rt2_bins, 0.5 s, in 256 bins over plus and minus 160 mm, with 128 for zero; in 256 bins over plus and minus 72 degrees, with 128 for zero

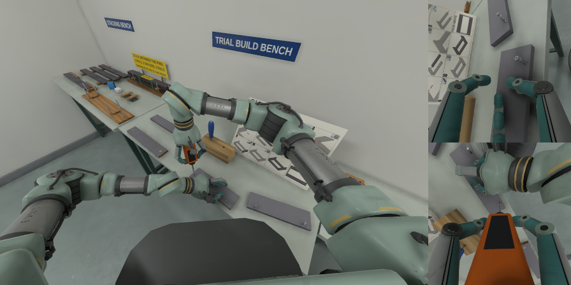R 470 63 185, 0 -1 -100, 21 98 -1, 36, tips 0 -29 145, 28 14 145, -14 11 145. L 400 -55 35, 17 -80 -57, -91 10 -41, 31, tips 0 21 144, 23 -13 146, -19 -13 145. Base. Camera 107 -4 618, 70 -5 -71, -7 -100 0

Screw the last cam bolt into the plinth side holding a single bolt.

0 128 128 124 128 128 128 217 128 128 128 128 128 128 128 128 128 128 128 128 128 128 128 189 128 128 128 128 128 128 128 128 128 128 128 128
